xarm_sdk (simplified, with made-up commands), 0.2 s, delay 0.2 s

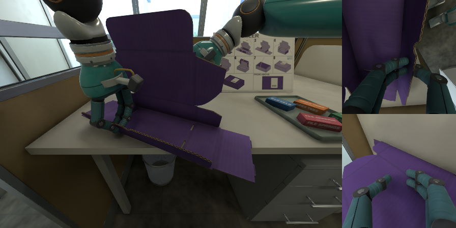R 526 -11 107, -2 72 -69, -20 -68 -70, 31, tips 0 -25 146, 12 23 147, -12 24 146. L 431 125 51, 14 -1 -99, -89 43 -13, 0, tips 0 26 144, 12 12 140, -12 12 140. Base. Head 0 32. Camera 190 0 224, 85 0 -53, 0 -100 0
right.set_servo_cartesian([525.8, -10.5, 107.1, -134.6, 9.1, -7.1])
right.set_gripper_position(212)
right.move_thumb(0.0, -25.0, 145.8)
right.move_index(11.5, 23.5, 146.8)
right.move_middle(-11.5, 23.6, 146.4)
left.set_servo_cartesian([431.1, 124.5, 50.9, -172.4, 2.7, -115.3])
left.set_gripper_position(0)
left.move_thumb(0.0, 26.0, 144.5)
left.move_index(11.5, 11.8, 139.6)
left.move_middle(-11.5, 11.9, 139.7)
base.move(0.0, 0.0, 0.0)
head.move(-0.1, 32.0)

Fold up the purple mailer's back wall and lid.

right.set_servo_cartesian([501.7, 6.8, 83.5, -143.5, 5.4, -5.5])
right.move_thumb(0.0, -24.9, 145.8)
right.move_index(11.5, 23.4, 146.9)
right.move_middle(-11.5, 23.1, 146.5)
left.set_servo_cartesian([413.6, 131.0, 47.3, -149.9, 2.3, -115.2])
left.move_thumb(0.0, 7.5, 138.1)
left.move_index(11.5, 17.4, 136.9)
left.move_middle(-11.5, 21.4, 133.3)
